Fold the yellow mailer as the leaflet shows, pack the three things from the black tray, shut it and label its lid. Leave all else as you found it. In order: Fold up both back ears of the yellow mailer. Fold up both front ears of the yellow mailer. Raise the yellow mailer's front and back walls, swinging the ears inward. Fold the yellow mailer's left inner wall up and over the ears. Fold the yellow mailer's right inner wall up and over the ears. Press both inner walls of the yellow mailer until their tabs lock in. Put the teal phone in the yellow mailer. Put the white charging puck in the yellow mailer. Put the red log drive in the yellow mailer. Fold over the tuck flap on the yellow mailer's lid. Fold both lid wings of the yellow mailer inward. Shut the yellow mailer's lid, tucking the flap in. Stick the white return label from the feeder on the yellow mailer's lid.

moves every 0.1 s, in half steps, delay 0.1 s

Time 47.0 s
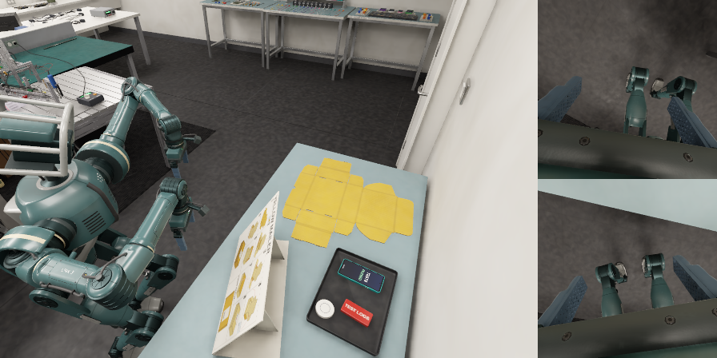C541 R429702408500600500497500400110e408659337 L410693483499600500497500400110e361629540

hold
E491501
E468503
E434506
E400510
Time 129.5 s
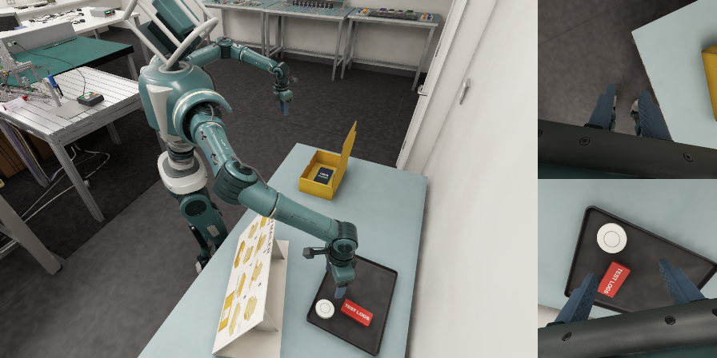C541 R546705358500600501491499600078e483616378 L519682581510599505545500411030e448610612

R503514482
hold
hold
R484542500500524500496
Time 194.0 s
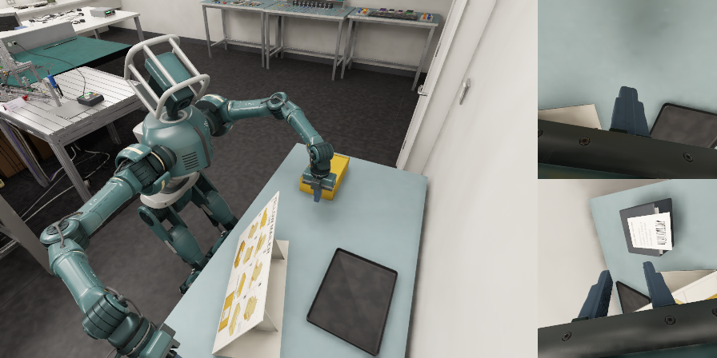C541 R458680296566571473434571526040e371650364 L544699444502600499589498454000e511635512

R498604494e506514498
R497560497e506504498
R499520498
hold
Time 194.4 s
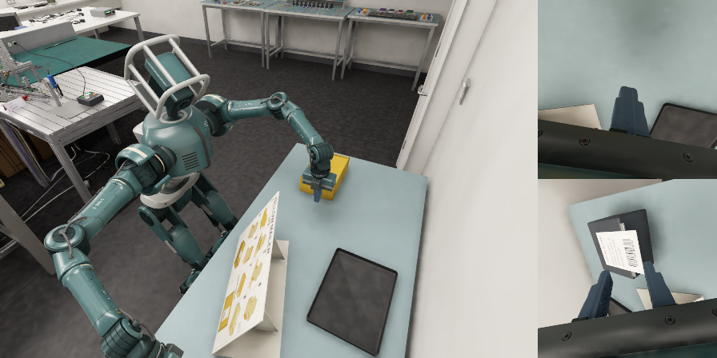C541 R458702294565571473435571527040e371654363 L544699444502600499589498454000e511635512

R500500500
R503506497
R521536491
R539566484
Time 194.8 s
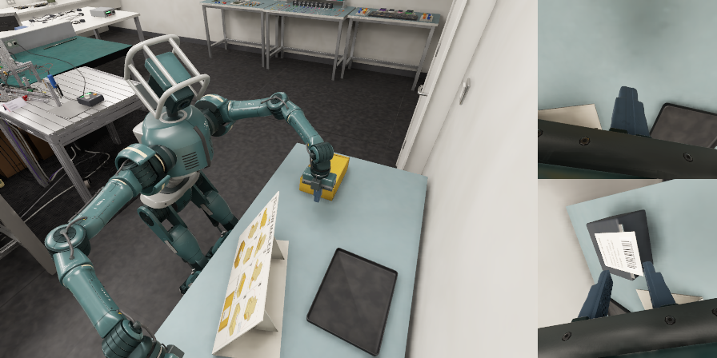C541 R459704294566571473435571527040e373654363 L544699444502600499589498454000e511635512

R544570482
R539548484
R525514490
R516490494500500500460
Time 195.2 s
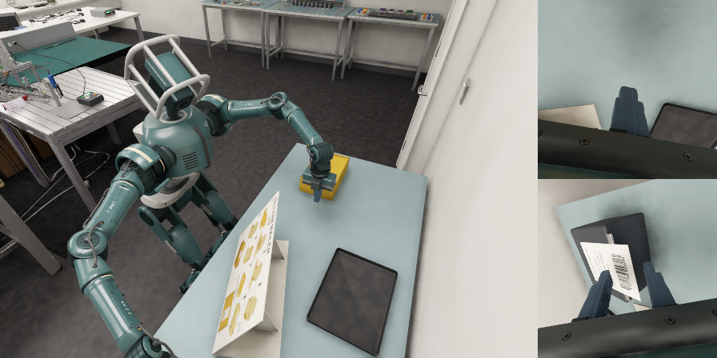C541 R467715291565571473434571527040e385657361 L544699444502600499589498454000e511635512

R506476498
R500474500
R500482500
hold
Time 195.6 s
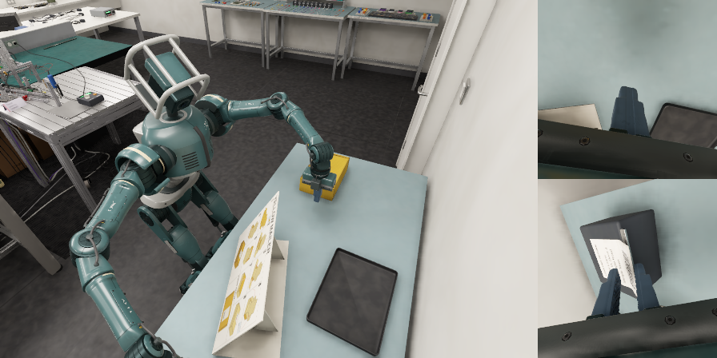C541 R468710290565571473435571527010e385655361 L544699444502600499589498454000e511635512

hold
hold
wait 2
R498500501
hold
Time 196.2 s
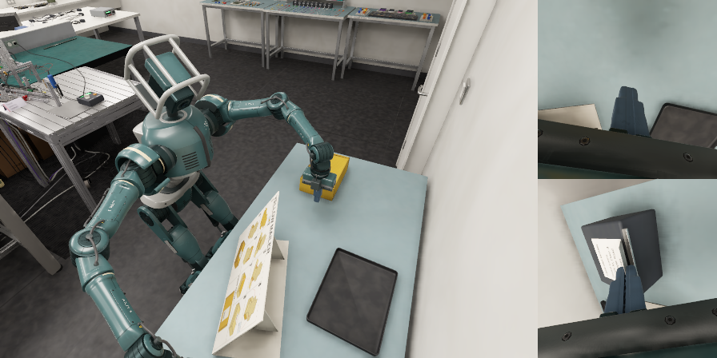C541 R468710290565571473434571527000e385655361 L544699444502600499589498454000e511635512

hold
R497470503498500494500
R494434502495500488500
R492398506494500487500e457474507
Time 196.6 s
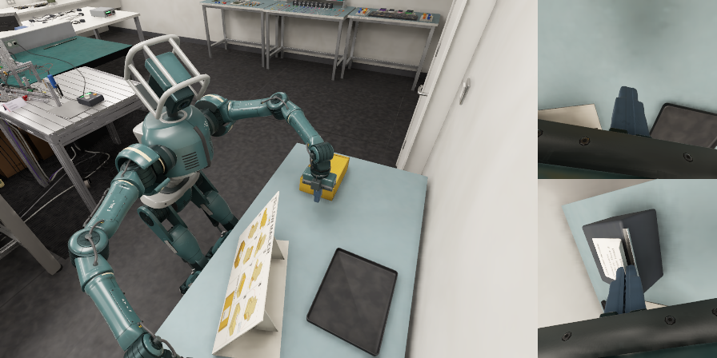C541 R468706290567569472437573526000e381654362 L544699444502600499589498454000e511635512

R493380511495500488500
R488374523498502491500
R478378533500504497500
R473378543501506502500
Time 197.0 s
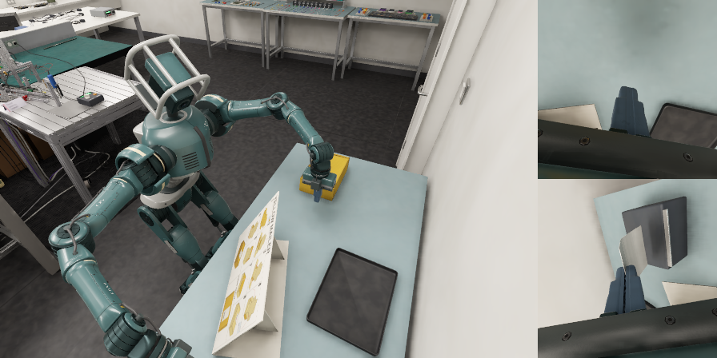C541 R466685293572563470442578524000e374650363 L544699444502600499589498454000e511635512

R472382548502508506500
R476386553502508506500
R482390564502508506500
R497400578
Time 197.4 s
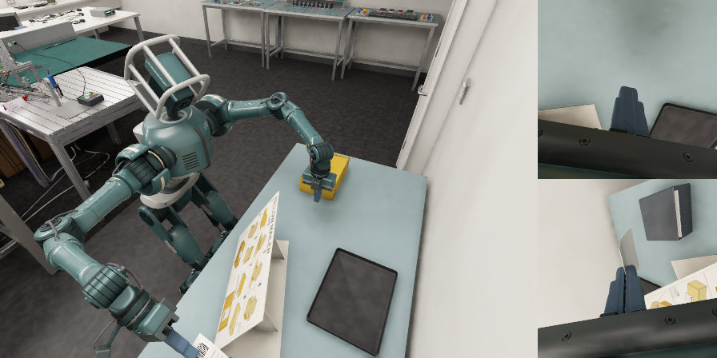C541 R460657304568565466442576529000e366647365 L544699444502600499589498454000e511635512

R512410591501502502500e501474504
R530428602500502497500e501474504
R542444611499500496500e505472503
R550458614499500496500
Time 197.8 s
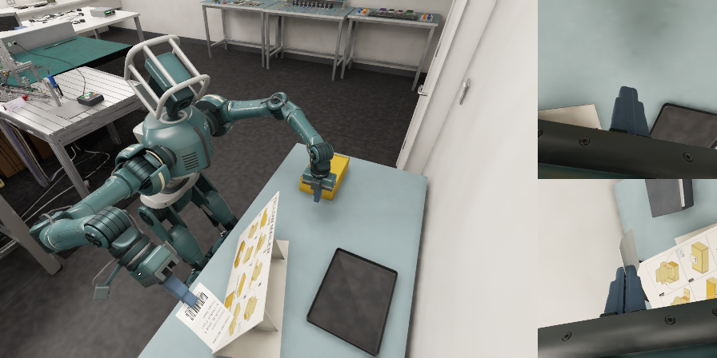C541 R462641321567565465442576530000e366643366 L544699444502600499589498454000e511635512

R554462613497500497500
R557470614497498497500
R558476615499498496500
R561484615e542446510
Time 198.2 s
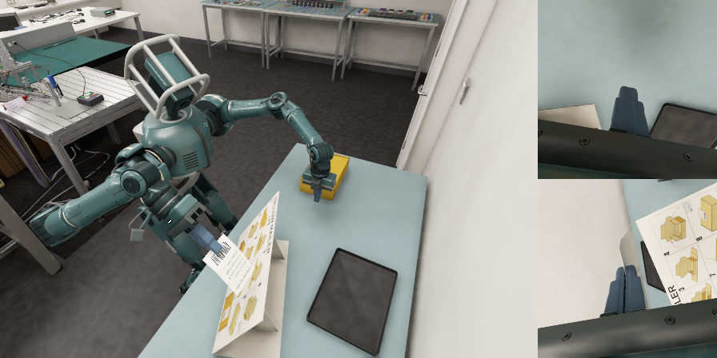C541 R474632348569562463445578528000e373634367 L544699444502600499589498454000e511635512

R564490613e550436516
R565496614e558434520
R566498612e566438524
R563500609e571440530
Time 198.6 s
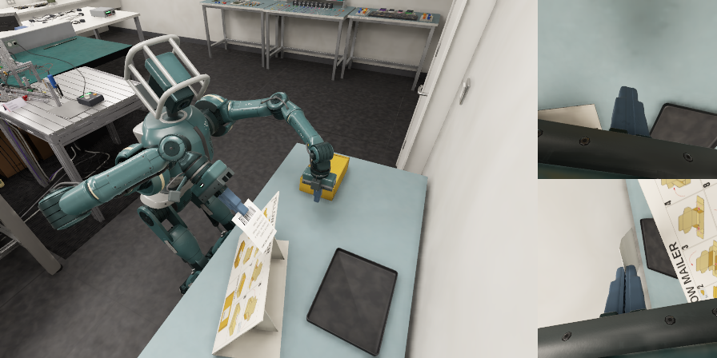C541 R488630372570562463445579528000e385620371 L544699444502600499589498454000e511635512

R557502598
R535502562
R512500521
hold
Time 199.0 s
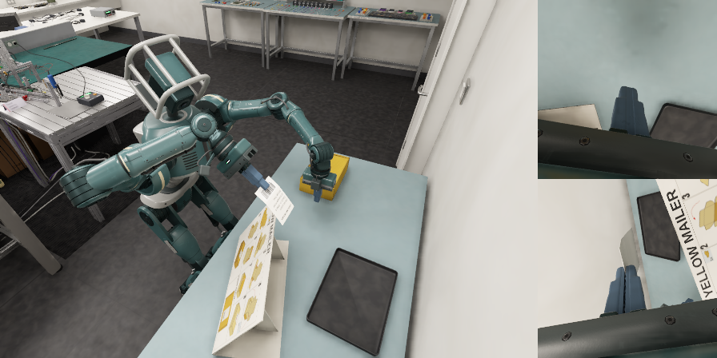C541 R498630389570562463445579528000e395613375 L544699444502600499589498454000e511635512

hold
hold
hold
B500501500
B500504500
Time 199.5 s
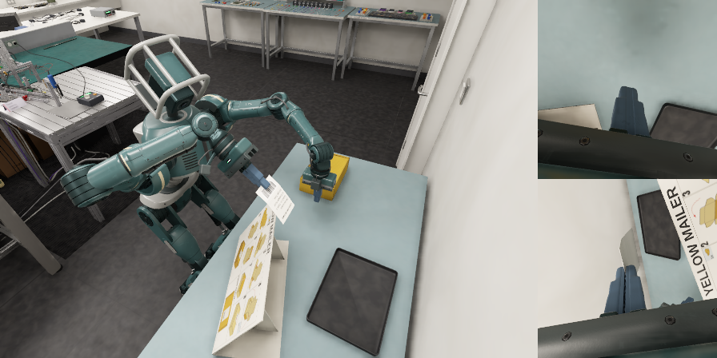C541 R497630388570562464445579529000e394613375 L544699444502600499589498454000e511635512

R501500502 B500509500
B500514500
B499518500
B499522500
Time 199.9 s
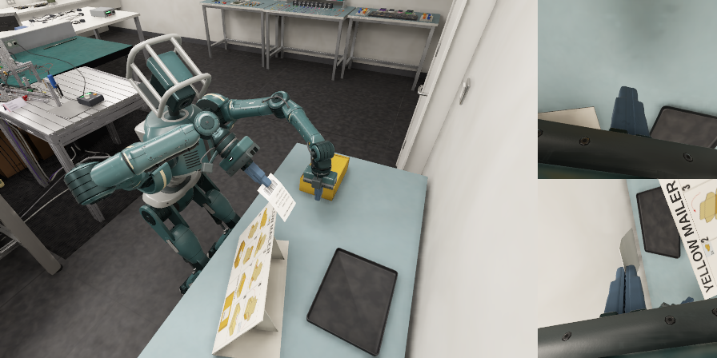C541 R499630392570562464445579529000e397613380 L546699447502600499589498454000e513635517

B499525500
B499529500
B499532500
B499534500
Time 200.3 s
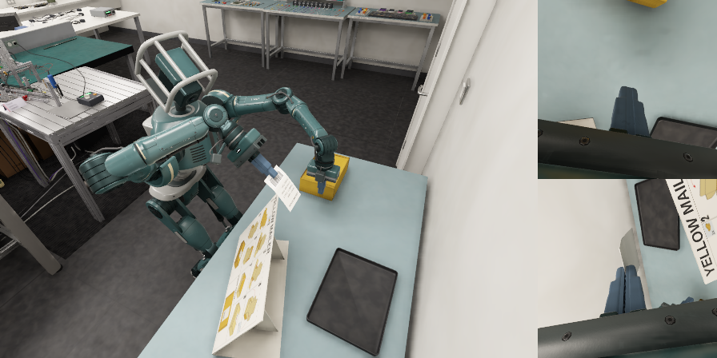C541 R504630402570562464445579529000e402613391 L550699457502600499589498454000e519635528

B499536500
B499538499
B499539499
B499539500
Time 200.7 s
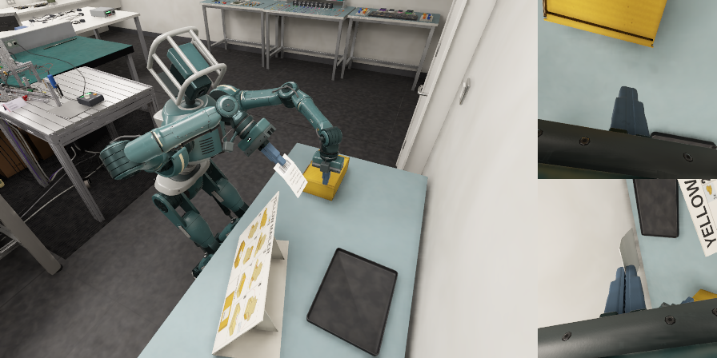C541 R511630416570562464445579529000e409613405 L557699471502600499589498454000e525635542

B499538500
B499538500
B499537500
B499534500
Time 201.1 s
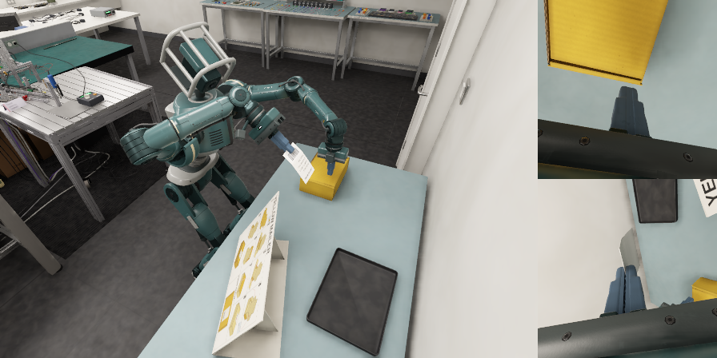C541 R518630431570562464445579529000e416613419 L564699486502600499589498454000e532635556

B499532500
B499529500
B499526500
B499522500
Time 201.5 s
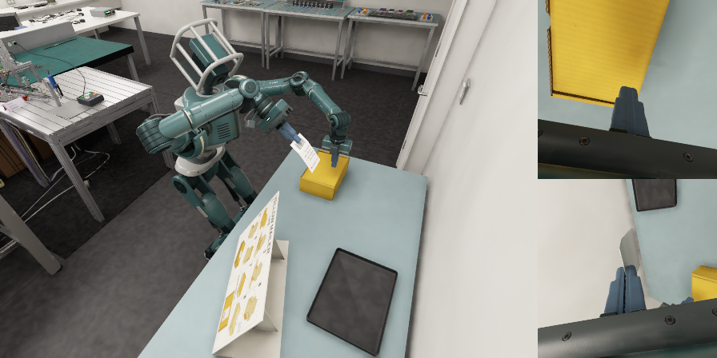C541 R524630443570562464445579529000e421613431 L570699498502600499589498454000e538635568

B500518500
B500514500
B500509500
B500505500
